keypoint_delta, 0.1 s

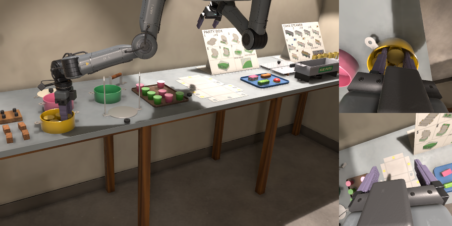R 227 331 2000, -23 83 51, 91 0 41, 94. L -410 616 1316, 1 100 0, -6 0 -100, 43. Base. Camera 1469, 2 41 91, 100 -4 0

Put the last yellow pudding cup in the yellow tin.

R500500500 L500512499498500486500500516 B500500500
